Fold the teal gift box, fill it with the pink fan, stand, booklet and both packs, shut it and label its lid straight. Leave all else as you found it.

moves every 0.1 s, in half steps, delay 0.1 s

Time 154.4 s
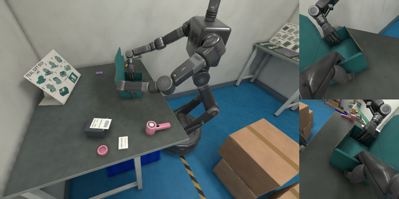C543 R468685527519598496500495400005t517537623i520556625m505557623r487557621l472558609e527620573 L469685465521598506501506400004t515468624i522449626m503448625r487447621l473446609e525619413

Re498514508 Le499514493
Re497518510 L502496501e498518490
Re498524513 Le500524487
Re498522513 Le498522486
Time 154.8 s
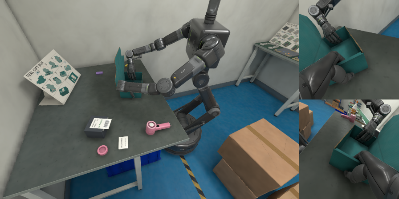C543 R468685527519598496500496400005t517537623i520556625m505557623r487557621l472558609e527623576 L469684465521598506501506400004t515468624i522449626m503448625r487447621l473446609e525623410

Re498526514 Le498524486
Re497528516 Le496528485
Re497532516 Le497530483
Re497534516 Le495532482
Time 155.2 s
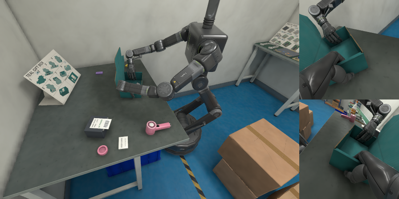C543 R468685527519598496500496400005t517537623i520556625m505557623r487557621l472558609e527629579 L469684465521598506501506400004t515468624i522449626m503448625r487447621l473446609e525628407

R500494500e494534517 Le495532482
Re494534517 L503496499e495534482
Re494534517 Le494534484
Re494534517 Le492534485
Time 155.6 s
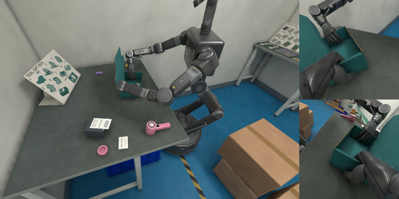C543 R468684527519598496500496400005t517537623i520556625m505557623r487557621l472558609e526636583 L469684465521597506501506400004t515468624i522449626m503448625r487447621l473445609e524635403

Re492536516 Le492534485
Re492538516 Lt500477491i498512495r501503499e490534484
Re490536515 Le489534486
Re490536515 Le489534486
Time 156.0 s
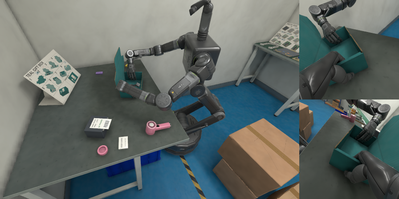C543 R468684527519598496500496400005t517537623i520556625m505557623r487557621l472558609e524643586 L469684465521597507501506400004t515467624i523449626m503448625r488447621l473445609e522642399

R503498499e489536514 Le488536488
Re489536514 Le488536488
Re488538512 Le486536489
Re486536511 L502498501e486532489
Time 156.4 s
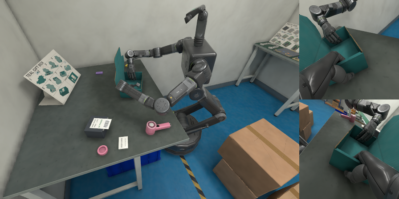C543 R468684527519598496500496400005t517537623i520556625m505557623r487557621l472558609e522651590 L469684465521597506501506400004t515467624i523449626m503448625r488447621l473445609e520649397

R502498501e487530509 Le486528491
Re490524506 L502500501e489524495
Re491520505 Le491520496
R503500499e492518503 Le493518497
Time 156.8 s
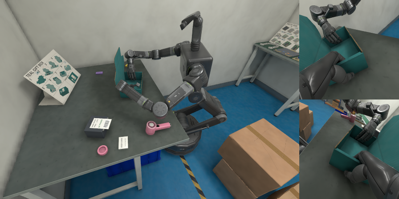C543 R468684527519598496500496400005t517537623i520556625m505557623r487557621l472558609e520656591 L469684465521597507501506400004t515467624i523449626m503448625r488447621l473445609e518654395

Re492516503 Le492516498
hold
R500500500 L503502499i497513495m501505498
Rt503517494m499499500
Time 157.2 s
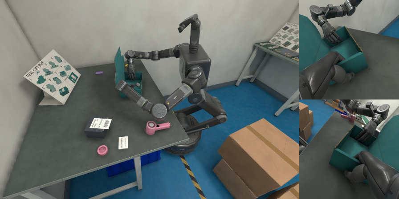C543 R468684527519598496500496400005t517537623i520556625m505557623r487557621l472558609e519658592 L469684465521598507501506400004t515467624i523449626m504448625r488447621l473445609e517656394

hold
R503500499
hold
hold
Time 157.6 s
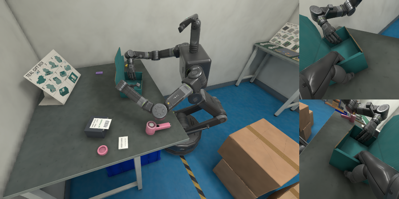C543 R468685527519598496500495400005t517537624i520556625m504557624r487557621l472558609e519658592 L469684465521598507501506400004t515468624i522449626m504448625r488447621l473445609e517656394

R491498500 L491498500
R479498499 L479498499
R466498497 L463498498
R457498497 L457500497
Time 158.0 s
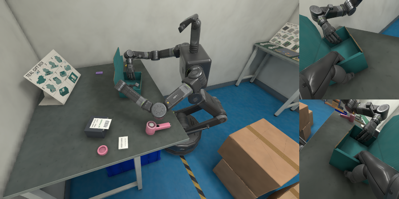C543 R464684526519598496500495400005t517537624i520556625m504558624r487557621l472558609e516657589 L465684465521597507501506400004t515468624i522449626m504448625r488447621l473445609e515655397

R461498499 L461498497
R472500498 L472500498
R487498498 L485500499
R496498500
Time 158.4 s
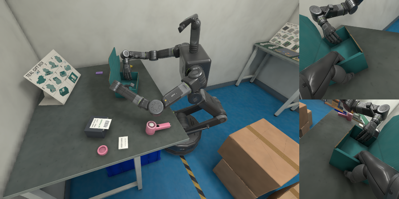C543 R458684526519598496500495400005t517537624i520556625m504558624r487557621l472558609e513655585 L459684464522597507501507400004t515468624i522449626m504448625r488447621l473445609e512654401

hold
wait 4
R504498500
hold
hold
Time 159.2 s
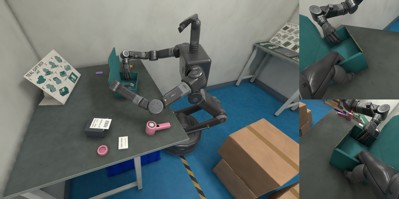C543 R458684526519598496500495400005t517537624i520557625m504558624r487557621l472558609e513655585 L459684464521597507501506400004t515468624i522449626m504448625r488447621l473445609e512654401

hold
Lt500481493i498509496m500503498
Lt500491498i500493502m500495501r501506496l500501499
Lt499512503i503469504m500481504r502515482l505509493
Rt501516493i500488496r500499500 Lt499533501i502455501m501460503r502516464l509518476
L503498499t499538499i501457498m502452499r502512454l507515463
Rt501514494i500486495m501497498 Lt501531497r501505458l502506461
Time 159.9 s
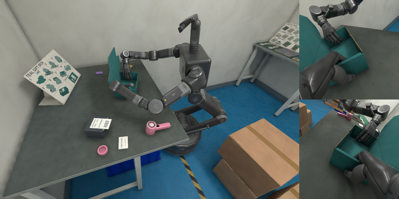C543 R458684525519598495501495400004t517540623i521559626m503559624r487559622l472559609e513655584 L459684466521597507500507400053t514488627i524417629m504423629r489457602l479458596e511654402

Rt501512495i499483493m501494497r501495498l500499500 Lt501517497i500487497m502480497r501501471l499500469
Rt501511496i499484494 Lt501509497i500492497m501494498r500500484l499499479
Lt500505498r500500492l499500486
R502498501500500500500i498483494l501497499 Lr500500495l499501492
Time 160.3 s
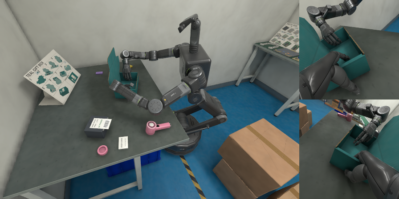C543 R458684525519598495501495400004t517540623i522559626m504560624r487559622l472559610e512655584 L459685466522597506499506400096t515513623i523398626m507394625r490457566l478457560e511654402

Lt500501500r500500496l499502496
Lt500499501l500503498
R502500505
Lr500501500l500503500
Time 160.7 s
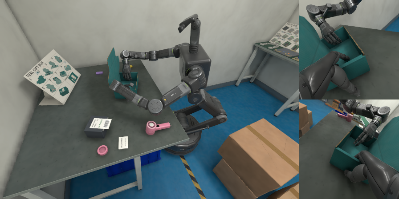C543 R458684524519598495501494400004t517540623i520559626m504559624r487558622l472558609e512655584 L459685465522597505499506400096t515516622i523399626m507393625r490457561l477457555e511653402

R502498501500500500500 Lt500497501l500503500
Ri500484493l500499500 Lt500496501r500502501l501504501
Lr500502501
Lt500495502r500502502l501504502
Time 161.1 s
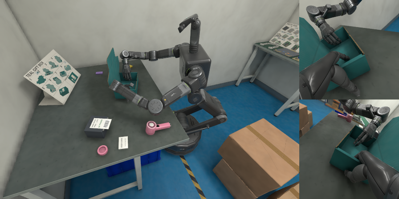C543 R458684524519598494502494400004t517539623i521558626m504558624r487558622l472558609e512655583 L459684465521597506499506400096t515516622i523399626m507393625r490458562l478458556e511654401

hold
R502498501500500500500 Lt500494502r501502503l501504502
Lr501502503l501504502
Lr501502504l501504503
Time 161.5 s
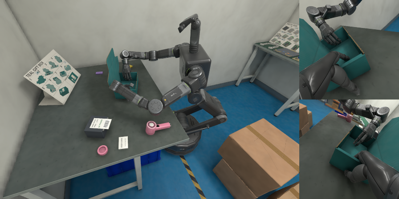C543 R458683523520598494502494400004t517538623i522557625m504558624r487558622l472558609e512654583 L459684465521598506499507400096t515513623i523399626m507393625r490459563l478459557e511654401

Lt500495502r500502504
Lr500503504l501505503
Rt501507497i499493497m500498499r500499500 L498470495t500496502i501503500m500506501r500502502l501503503
Rt500499500i500499500m500499500r500499500l500499500 L498418495t500498501i501508500m500512501l501502502
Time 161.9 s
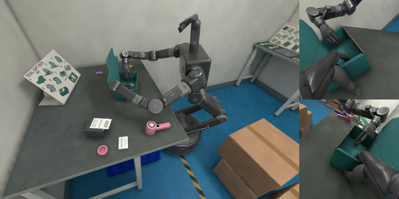C543 R458683523520598494502493400004t517539623i522558625m504558624r487558622l472558609e512654583 L459683465521598506498507400096t515512623i523400626m507395625r490459567l478460559e511653401

Ri500501500m500501500r500501500l500501500 L498376486498486499500i501503500m500501500r500500499
Rt500497501m500501500r500501499l500502500 L500364471497476501500t500490502i500498499m500501500r500500498l501502499
R504492520504504500500i500498499m500499499r501499499l500501500 L505384438496454503500t500476504i499504501m500507500r500500497l500501497
R506476538510508498500t500496500i500494498m500495498r501496498l500499499 L506420399495426506500t501462502i499515502m499518500r500500497e561470392
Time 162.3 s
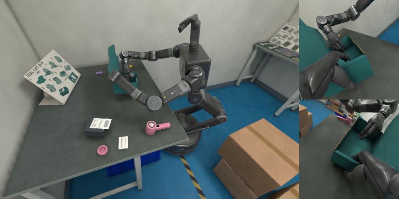C543 R457679520518598491504490401021t517537624i522572628m504572627r486572624l471570611e511654582 L461663463522598504509502400084t515501626i524403626m507401626r490457568l478456563e509644398

R506454552t499490500i500498497m501496497r501500498l500502499 L503448360495408511500t501466499i499517501m499517499r500501496l501503494e594478365
R502510501501500498500t499484501i499500497m501498497r501501497l502503498 L500498509504506500500t501475498i500509500m500509499r500502497l501505495
Rt498480501i499505496m501506497r501507497l500507499 L495496511t500491500i500496499m500497500r500503499
Rt499480501i499511498m500512498r501510497l501516498 Lt499509499i501484499m500486501r500502500l500504498
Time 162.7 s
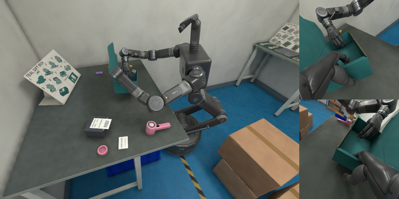C543 R457677519517598490505489401039t516522624i521576625m504576624r488578622l473577609e510653581 L462662462523597499511496401051t516483627i523418627m506416625r490457566l479458559e509643398

Rt499480500i500517500m500518500r500515499l500517498 Lt499524498i501483498m500484500r500502500
R504496497502502501500t500481500i500520501m500519501r500516500l500516496 Lt498523497l500501500
R503496499t500483500i500514502m500516501r500516501l500512495 L503498499t499515497r501502500l500501500
Rt500484498i500513499m500513500r500512501l500510496 Lt500504499
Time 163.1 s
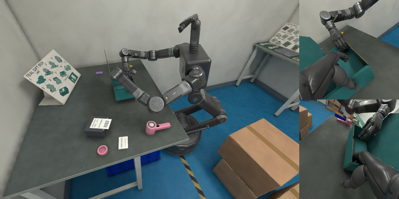C543 R458677519517598491504490401086t515497625i521599625m504598625r488597622l472598605e510653582 L462661461522598503514500401093t515509624i524401626m506400625r490459566l478459559e511644396

Rm500508500r500507500l500507496 Lt500498500i500499500r500501500l501501500
Rr500505500 Ll501501501
hold
Rl499502499
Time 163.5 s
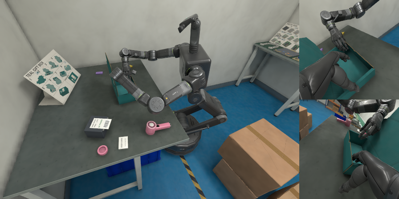C543 R458677519517598490504490401096t515488623i521603625m504606625r488606622l473602603e510653582 L461661461521598504515500401092t515507624i524400626m506400625r490460566l479461560e511644396

hold
Rl499503498
Rl499501499
hold
hold
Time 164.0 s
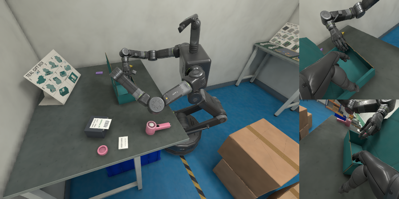C543 R458677519517598490504490401096t515488623i521603625m504606625r488607622l472602603e510653582 L461661461522598504515500401092t515507624i524400626m506400625r490460566l479461560e511644396

hold
hold
Rl500503498
hold
Rl499504498
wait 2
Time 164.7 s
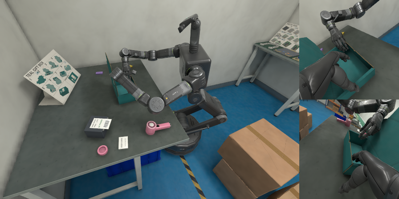C543 R458677519517598490504490401096t515488623i521603625m504606625r488607622l472604602e510653582 L461661461522598504515500401092t515507624i524400626m506400625r490460566l479461560e511644396

Rl500501500
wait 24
Lt500504499i500496499m500496500
Lm500495500
hold
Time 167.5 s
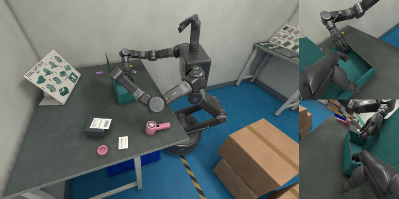C543 R458677519517598490504490401096t515488623i521604625m504606625r488607622l472605602e510653582 L461661461522598504515500401096t515509624i524397625m506397625r490460566l479461560e511644396

hold
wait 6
R501486498 L513490495497496501500
R502456496 L539470483497484501500
R498422495500504500500 L560458458496468503500
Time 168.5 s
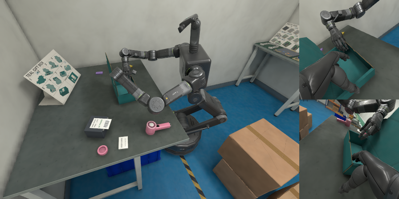C543 R457675519517598490504490401096t515488623i521604625m504606625r488607622l472605602e510652581 L463660461521598503517499401096t515510623i524396625m506395625r490460566l479461560e513644393

R489396499502514501500 L565470416496448505500
R474402508504530502500 L553490381495436506500
R454436527506554501500e499460524 L534502365493432505500
R442470547507574499500 L518508362493434505500
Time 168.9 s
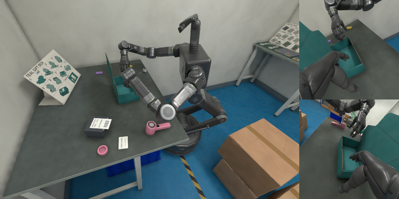C543 R454657519515598490490491401096t515488623i521604625m504606625r488607622l472605602e507643583 L474656442515599507552498414096t515510623i524396625m506395625r490460566l479461560e534641371

R445490564509582500500 L501514365494440504500
R457498575509584500500 L490516364494444504500
R478504587508584502500 L485518364494446504500e588456460
R497508598508582502500 L485518364493446505500
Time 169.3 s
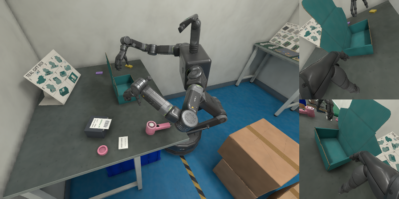C543 R443655532510599489437497422096t515488623i521604625m504606625r488607622l472605602e513642594 L473659414509599508582497443096t515510623i524396625m506395625r490460566l479461560e554634360

R511512612509582500500 L486518362493444505500
R517514617509584500500 L485518364493444505500
R520516616509582500500 L484518366493446505500
R519516618509582500500 L484518363493444505500
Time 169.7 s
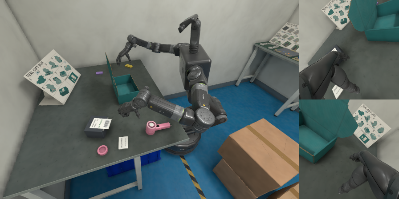C543 R444658554503600491405500470096t515488623i521604625m504606625r488607622l472605602e526642608 L470663386503600506598498479096t515510623i524396625m506395625r490460566l479461560e567627357

R518516615510582498500 L483518365493444505500
R518514615510582498500e534488527 L486516387494454504500
R517516617510584498500e525488521 L494510435495474502500
R516512601509572500500 L499500479497490501500
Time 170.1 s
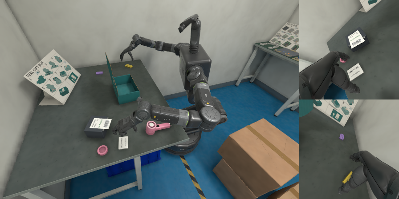C543 R447661578500600497404501527096t515488623i521604625m504606625r488607622l472605602e534640615 L467667361499600503599501514096t515510623i524396625m506395625r490460566l479461560e569625356

R511508556506540501500
hold
hold
hold
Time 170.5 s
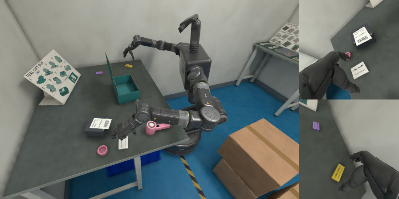C543 R449663588499600501414499550096t515488623i521604625m504606625r488607622l472605602e535640616 L467667360499600502599501516096t515510623i524396625m506395625r490460566l479461560e569625356

R502498501
hold
hold
L503496504
hold
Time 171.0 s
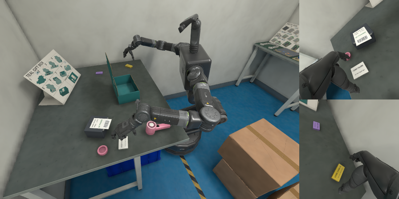C543 R449663588499600501413499550096t515488623i521604625m504606625r488607622l472605602e534640616 L467667360499600502599501516096t515510623i524396625m506395625r490460566l479461560e569625356

L504496502
hold
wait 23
L499502502t500499500i500501500m500501500
L488528501498502499500t500490501i500509501m500507500
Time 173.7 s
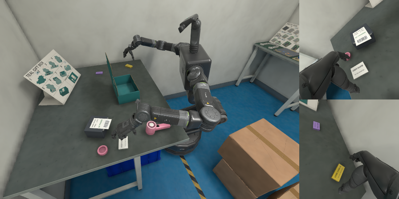C543 R449663588499600501413499550096t515488623i521604625m504606625r488607622l472605602e534640616 L467667360499600502599501516096t515510623i524396625m506395625r490460566l479461560e569625356

L478556500t500484501i500514501m500512500
L477566502496502498500i500513500m500513500
L481558502t500494500i500504500m500506500
L490546502498502499500t500498500i500503500m500505500
